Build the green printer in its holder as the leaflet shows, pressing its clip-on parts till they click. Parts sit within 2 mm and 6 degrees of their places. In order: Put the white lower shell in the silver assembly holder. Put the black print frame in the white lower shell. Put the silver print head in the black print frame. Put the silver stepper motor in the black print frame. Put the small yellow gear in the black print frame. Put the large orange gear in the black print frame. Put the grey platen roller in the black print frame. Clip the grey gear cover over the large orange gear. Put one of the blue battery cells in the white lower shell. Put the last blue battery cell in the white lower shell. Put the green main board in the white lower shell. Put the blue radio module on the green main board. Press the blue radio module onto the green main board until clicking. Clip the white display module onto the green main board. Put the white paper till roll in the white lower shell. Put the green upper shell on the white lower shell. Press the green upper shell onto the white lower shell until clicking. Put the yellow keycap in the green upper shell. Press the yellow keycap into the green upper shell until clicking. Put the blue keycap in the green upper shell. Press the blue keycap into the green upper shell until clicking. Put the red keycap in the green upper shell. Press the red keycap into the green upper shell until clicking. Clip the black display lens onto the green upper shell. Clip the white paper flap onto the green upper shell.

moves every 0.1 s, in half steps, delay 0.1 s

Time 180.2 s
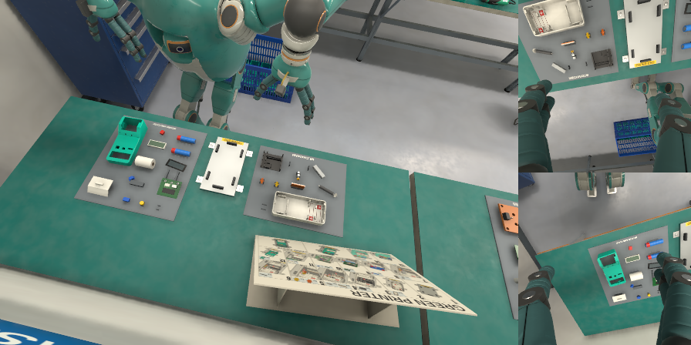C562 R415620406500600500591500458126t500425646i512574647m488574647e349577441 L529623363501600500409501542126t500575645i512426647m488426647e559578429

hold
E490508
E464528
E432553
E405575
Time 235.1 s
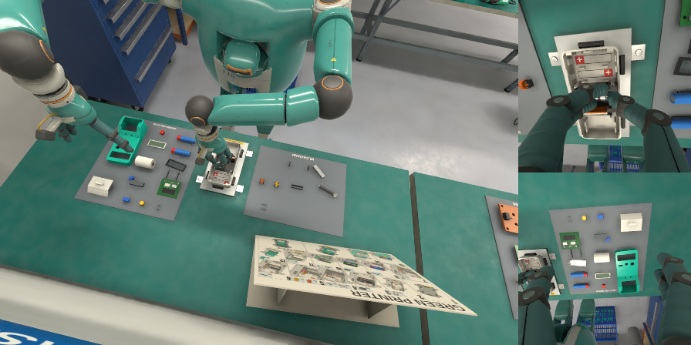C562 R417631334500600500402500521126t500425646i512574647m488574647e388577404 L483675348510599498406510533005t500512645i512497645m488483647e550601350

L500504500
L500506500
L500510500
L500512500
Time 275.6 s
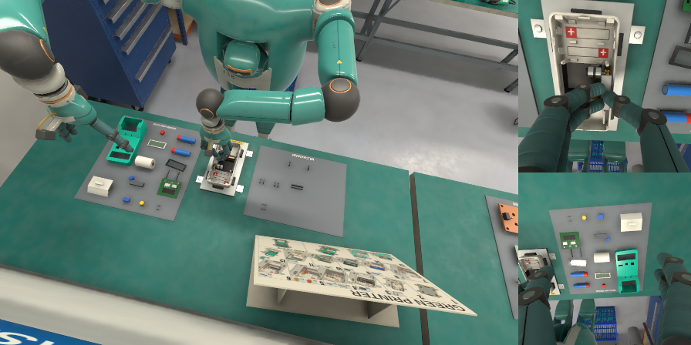C562 R417631334500600500402500521126t500425646i512574647m488574647e388577404 L483677356500600498402500519000t500507644i512493646m488493645e555602349

L502528500
L502530500
L502530500
L502532500
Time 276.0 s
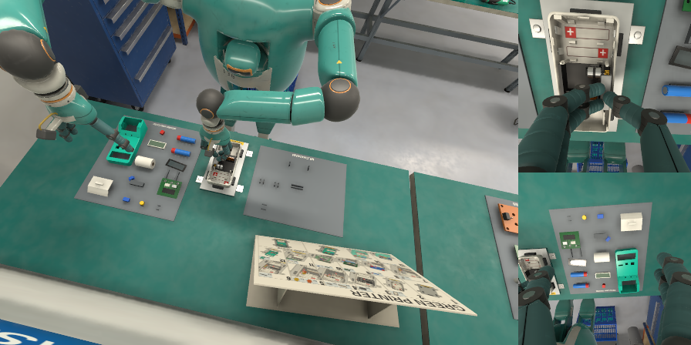C562 R417631334500600500402500521126t500425646i512574647m488574647e388577404 L482678356500600498402500519000t500507644i512492646m488492645e555602349

hold
hold
L502522500
L502512500
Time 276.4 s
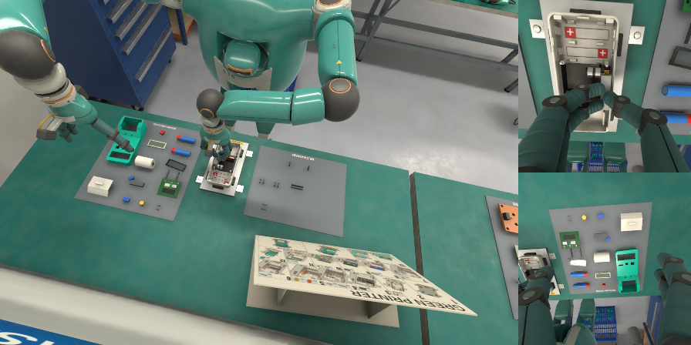C562 R417632334500600500402500521126t500425646i512574647m488574647e388577404 L482678356500600498402500519000t500507644i512492645m488492645e555602349

L502506502
L502500502
L500498500
L500496500
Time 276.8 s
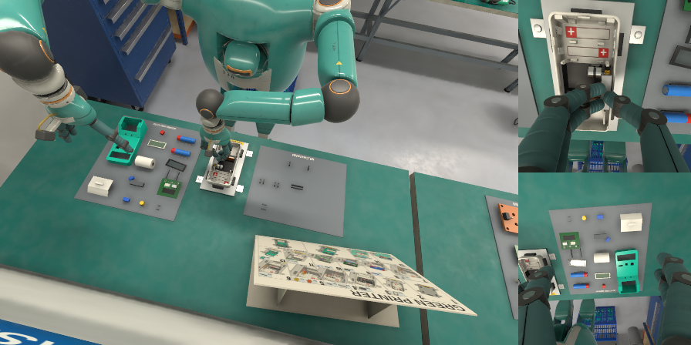C562 R417631334500600500402500521126t500425646i512574647m488574647e388577404 L483677356500600498402501519000t500507645i512493646m488493646e555602349

hold
L498498500
L498500500
L498504500
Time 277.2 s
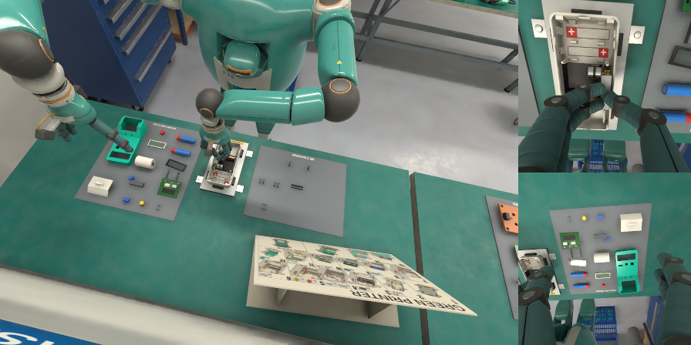C562 R417631334500600500402500521126t500425646i512574647m488574647e388577404 L482677356500600498402501519000t500507644i512493646m488493646e555602349

L500508500
L500510500
L500514500
L500518500
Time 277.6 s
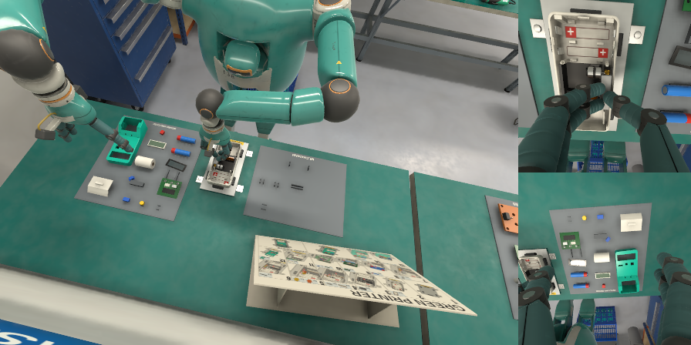C562 R417631334500600500402500521126t500425646i512574647m488574647e388577404 L482677356500600498402501519000t500507644i512493646m488493646e555602349

L500522500
L500526500
L500528500
L500530500
hold
L502532500
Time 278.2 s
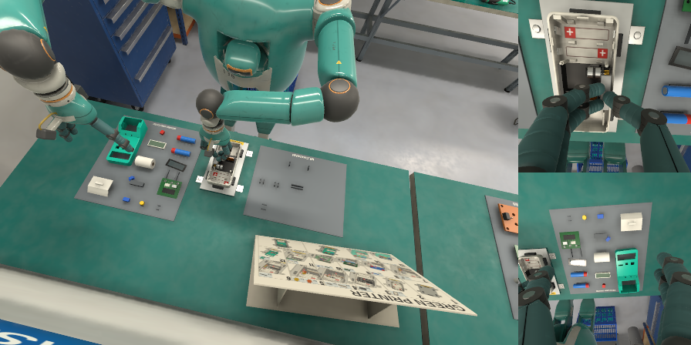C562 R417631334500600500402500521126t500425646i512574647m488574647e388577404 L482678356500600498402500519000t500506644i512492645m488492645e554603349

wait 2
L500522502
L500512502
L500504502
L500500502
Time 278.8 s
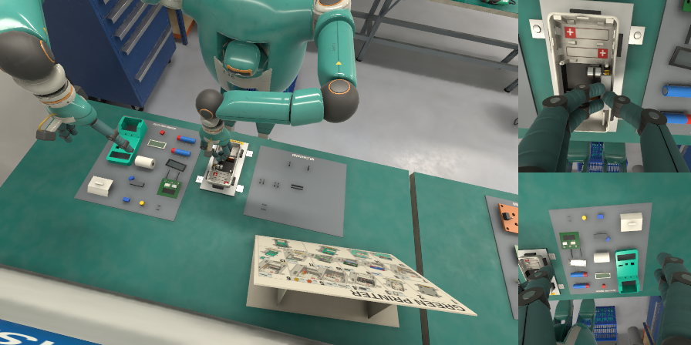C562 R417632334500600500402500521126t500425646i512574647m488574647e388577404 L482678356500600498402501519000t500507644i512492646m488492645e554603349

L500498502
hold
L500500500t500499499i500502499m500501500
Lt500504500i500497500m500497500
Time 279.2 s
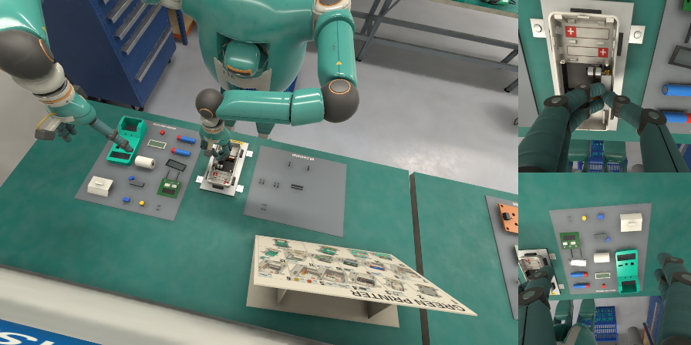C562 R417631334500600500402500521126t500425646i512574647m488574647e388577404 L482677356500600498402501519000t500507644i512493646m488492646e555602349

Lt500508501i500494500m500494501
Li500493501m500494501
Lt500505501
hold
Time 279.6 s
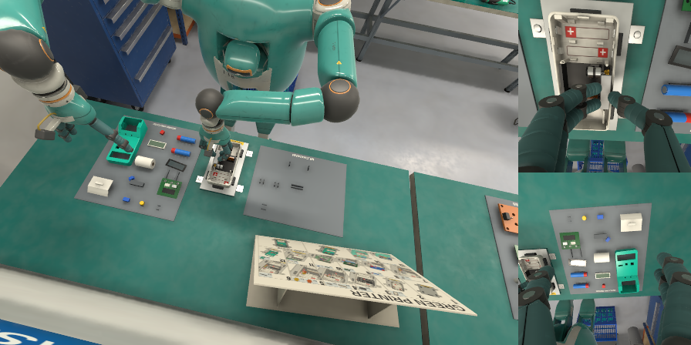C562 R417631334500600500402500521126t500425646i512574647m488574647e388577404 L482677356500600498402501519009t500514645i512487646m488488646e555602349

L500496500i500499500
L500490500m500499500
L500484500
L500482500
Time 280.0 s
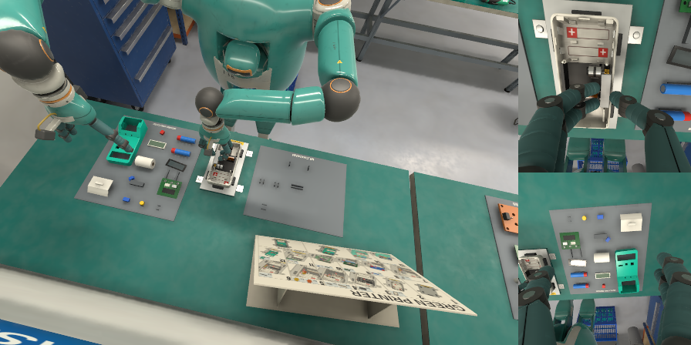C562 R417631334500600500402500521126t500425646i512574647m488574647e388577404 L482676356500600498402501519012t500515646i512486647m488486647e555602349

L500480500
L500480500
L500488500
hold
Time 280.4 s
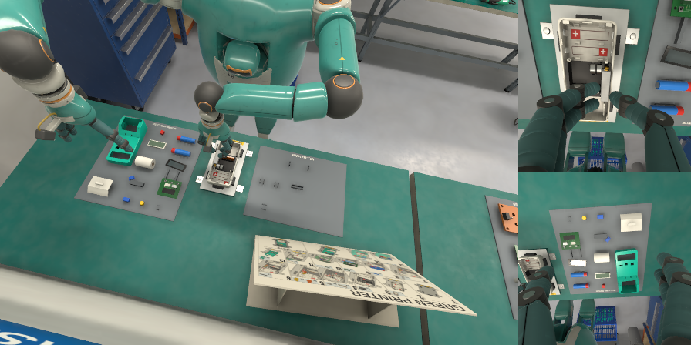C562 R417631334500600500402500521126t500425646i512574647m488574647e388577404 L482671356500600498402501519012t500515646i512486647m488486647e555599349

hold
R510516510t500504500i500496500m500496500 L520494496
R525532521500502500500t500512500i500488500m500488500 L543486491
R537546531 L567476488502500500500
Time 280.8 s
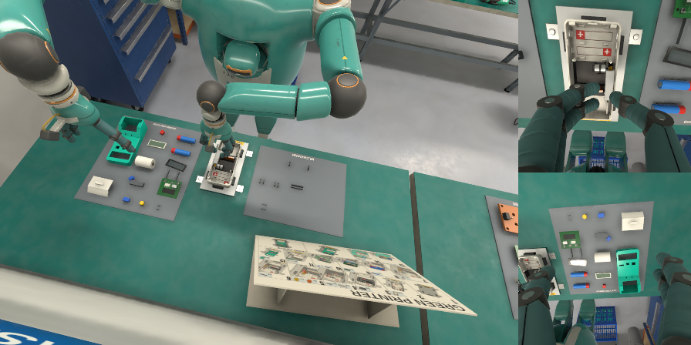C562 R418634336500600500402500521126t500428646i512571647m488571647e388577404 L485670355500600498402501519012t500515646i512486647m488486647e557598349

R545556540500502500500t500510499i500489499m500489499 L585468485e583472508
R553570548500504500500t500507500i500489500m500489500 L598462482e599466517
R560578555500504498500t500506500i500489500m500489500 L608458480e610468527
R565580556500504498500t500506500i500488500m500488500 L614460479e613474536
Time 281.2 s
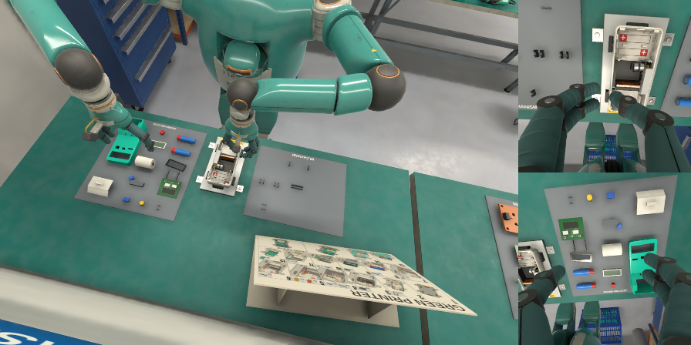C562 R429647345500600499403500523098t500441646i512556647m488556647e385580406 L505662351500600499402500519012t500515646i512486647m488486647e575593351

R562580555t500506500i500489500m500489500 L614464479e609476545
R560578553500504498500t500507500i500488500m500488500 L612466477e603478553
R557572550t500508500i500490500m500490500 L610466478e594480559
R548564545502502500500t500509500i500495500m500495500 L600472482502500500500e581484559
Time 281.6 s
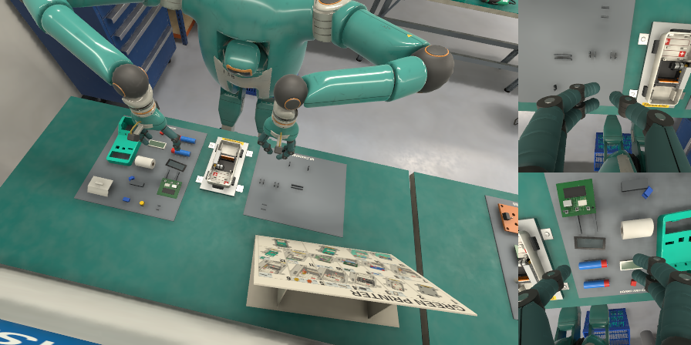C562 R443665357500600499403500526076t500448646i512542647m488542647e385585404 L530654346500600499402500519012t500515646i512486647m488486647e600587361

R538554535502502500500t500509500i500496500m500496500 L589476484
R525544521500502498500t500509500 L571480486
R512534510t500498500 L553484489
R503520504t500503499i500495499m500495499 L527492494
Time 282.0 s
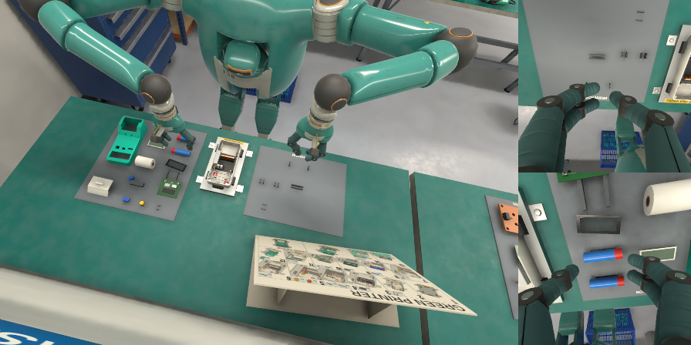C562 R450676364501600499404501527061t500459646i512537647m488537647e388591399 L549649343500600500402500519012t500515646i512486647m488486647e616584373

Rt500501500i500499500m500499500
Rt500506500i500498500m500498500
R500500500t500503500i500502500m500502500
R500502500t500502500
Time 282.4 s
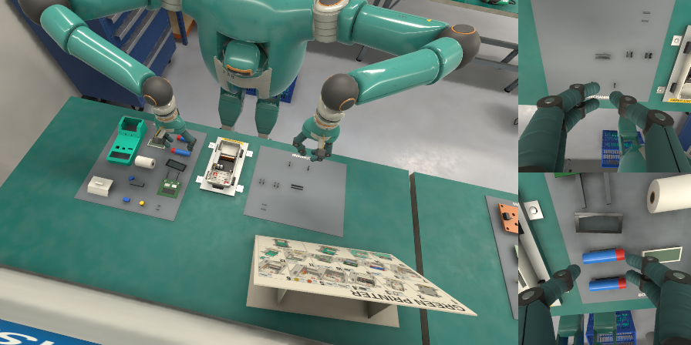C562 R450678364501600499404501527057t500461646i512535647m488535647e388592399 L551648343500600500402500519012t500515646i512486647m488486647e618584375

R500512500t500501500
R500522500500500502500
R502522500
R502516500t500504500i500496500m500496500
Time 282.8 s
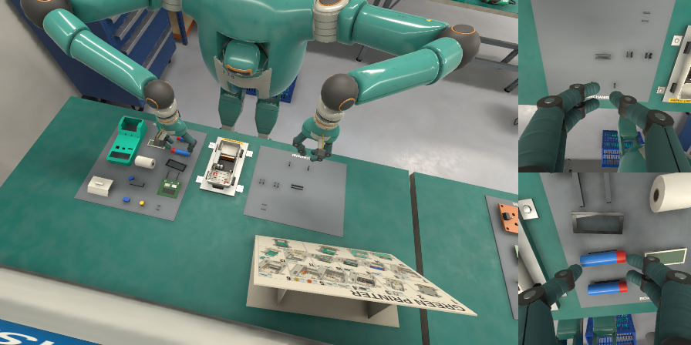C562 R450681364500600499404500527057t500462646i512536646m488536646e388594398 L551648343500600500402500519012t500515646i512486647m488486647e618584375

R500510500t500512500i500488500m500488500
Rt500512500i500488500m500488500
Rt500504499i500497500m500498500
Rt500505498i500495499m500499499
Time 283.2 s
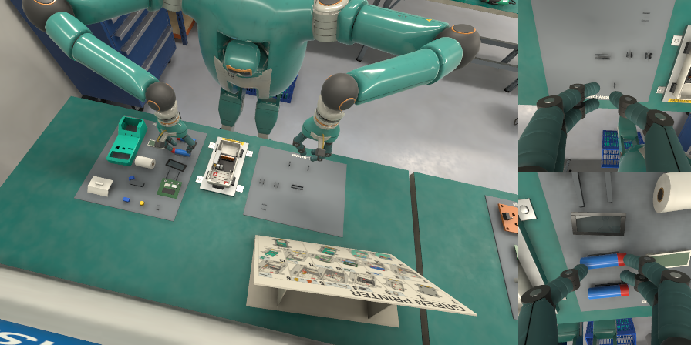C562 R450682364500600499404500527042t500470646i512532647m488527646e389595397 L551648343500600500402500519012t500515646i512486647m488486647e618584375

Rt500506498i500494498m500499499
Rt500507498i500493498m500497499
R498500502i500493499
R498498502
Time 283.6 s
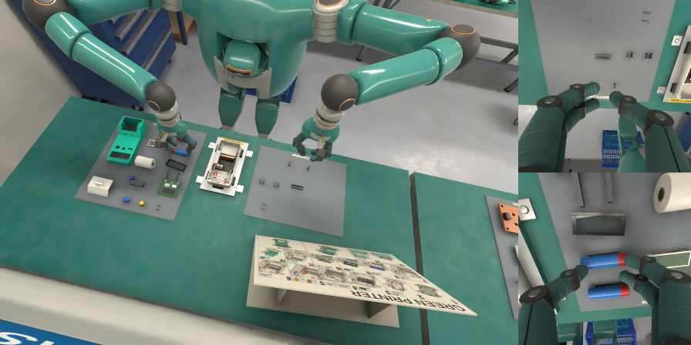C562 R451683364500600499404500527042t500470645i512532646m488526646e389595397 L551648343500600500402500519012t500515646i512486647m488486647e618584375

R500494500t500506499
R500488500
R500484500
R500482500
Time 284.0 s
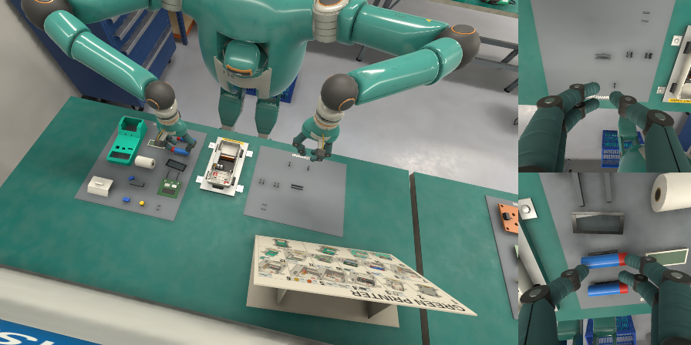C562 R450681364500600499404500527041t500471645i512533647m488525645e389594398 L551648343500600500402500519012t500515646i512486647m488486647e618584375

R500480500
R500480500
R500486500
hold
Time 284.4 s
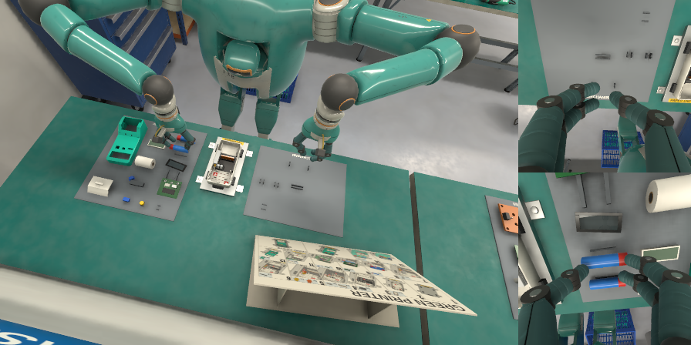C562 R450677364500600499404500527041t500471645i512533647m488525645e388592398 L551648343500600500402500519012t500515646i512486647m488486647e618584375

hold
hold
R511494492502522500500
R519486484502546500500
R524486479502562500500e524490479
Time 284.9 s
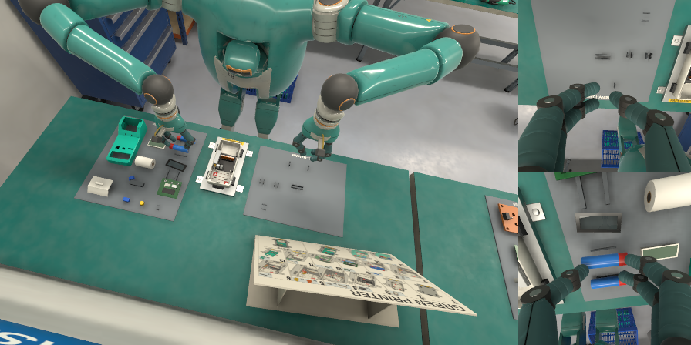C562 R451676363500600500406500534041t500471645i512533647m488525645e389592398 L551648343500600500402500519012t500515646i512486647m488486647e618584375

R526490476502570502500
R528492476502572502500
R528492476500572500500
R528492476500574500500
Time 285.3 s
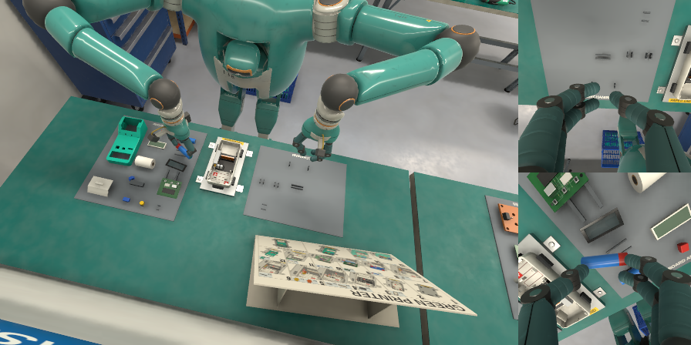C562 R457673358500600501434499575041t500471645i512533647m488525645e394591393 L551648343500600500402500519012t500515646i512486647m488486647e618584375

R528492476502574502500
R530492476502572502500e534492477
R530494476502572502500
R528494476502574502500
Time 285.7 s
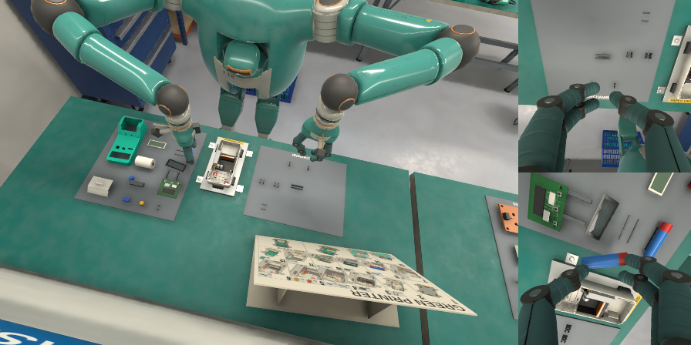C562 R463672353500600502485498599041t500471645i512533647m488525645e401590388 L551648343500600500402500519012t500515646i512486647m488486647e618584375

R528494476500574502500
R528496476501572504500
R528498476503572504500
R527498474502574502500
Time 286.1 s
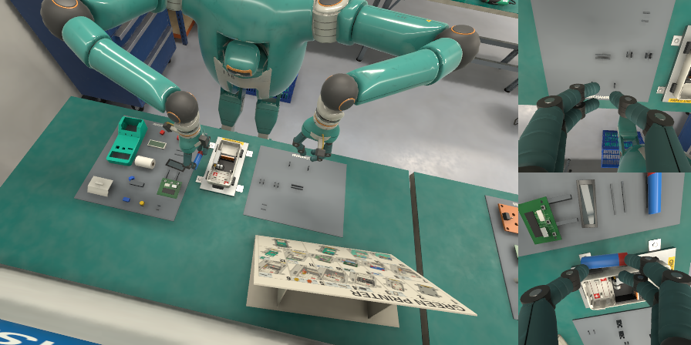C562 R470670348500600503540497592041t500471645i512533647m488525645e408590384 L551648343500600500402500519012t500515646i512486647m488486647e618584375

R528498476500574502500e538492484
R530498476501574504500
R530500476503572504500
R528502476503572504500
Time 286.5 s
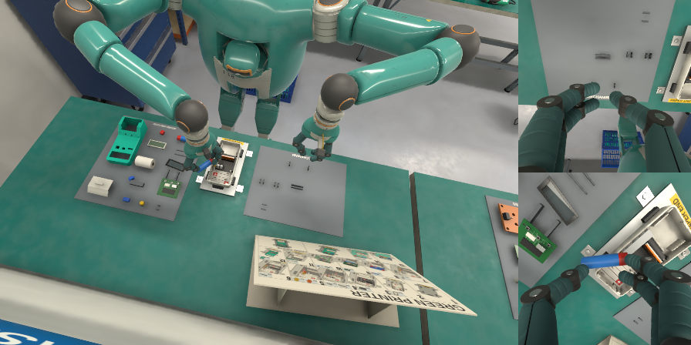C562 R476670342500600504583498556041t500471645i512533647m488525645e416589380 L551648343500600500402500519012t500515646i512486647m488486647e618584375

R528500476501574504500
R530502476501574504500
R528506476501570504500
R519514484501554504500
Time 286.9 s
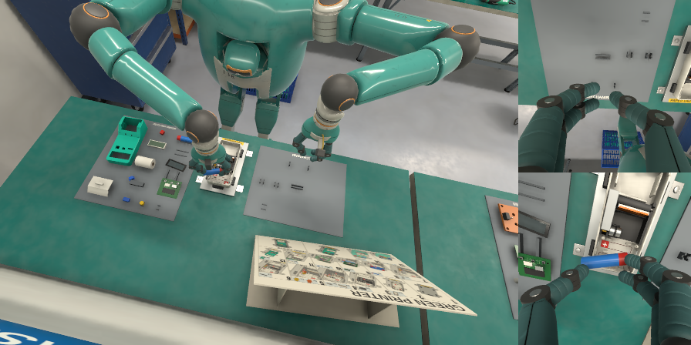C562 R482670337500600506600500503041t500471645i512533647m488525645e425590377 L551648343500600500402500519012t500515646i512486647m488486647e618584375

R510522490500536502500
R503516495500518502500
R500506500 L500500500
hold
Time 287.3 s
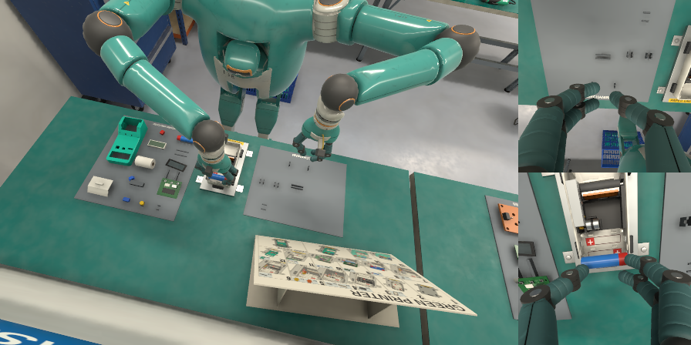C562 R485674334500600507596502474041t500471645i512533647m488525645e430592375 L551648343500600500402500519012t500515646i512486647m488486647e618584375

hold
hold
R500502502
R500504502
R500506500
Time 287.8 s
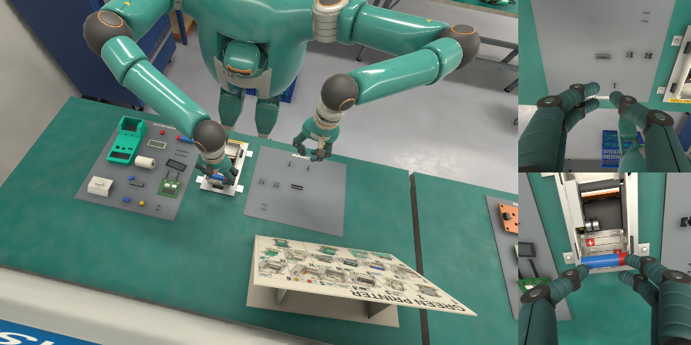C562 R485674335499600506596502474041t500471645i512533647m488525645e430592375 L551648343500600500402500519012t500515646i512486647m488486647e618584375

R500510500
R500514500
R500516500
R500514500
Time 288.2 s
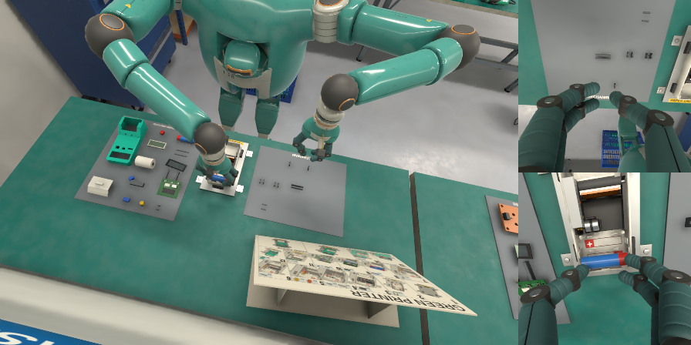C562 R485677335499600507596502474041t500471645i512533647m488525645e430593375 L551648343500600500402500519012t500515646i512486647m488486647e618584375

R500508500t500503499i500494499m500502500
Rt500498500i500497499m500505501
Rt500495501i500499500m500508502
Rt500495501i500501500m500508502
